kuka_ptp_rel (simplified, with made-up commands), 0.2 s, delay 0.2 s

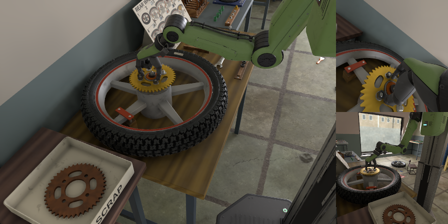R joints 12 10 95 -71 14, 553 -241 176, 0 -2 -100, 97 -23 0, 31, tips 15 15 124, 15 79 126, 6 43 74, -10 40 66. Torso joints 896. Base. Camera 287 535 777, 19 -69 -70, -98 -21 -6

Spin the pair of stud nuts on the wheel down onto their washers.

PTP_REL {A1 -0.17, A2 -0.96, A3 0.22, A4 0.26, A5 0.22}
GRIP(31.1)
